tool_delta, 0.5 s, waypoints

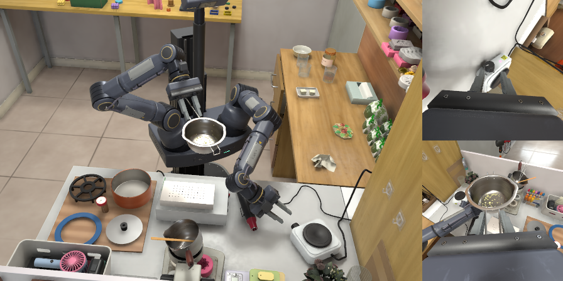R -35 752 1013, 35 61 -71, -90 0 -44, 33. L 303 1094 875, 80 56 -21, 60 -74 29, 35. Base. Camera 1165, 2 65 76, 100 -3 0

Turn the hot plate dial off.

R500500500500500500490 L504492540
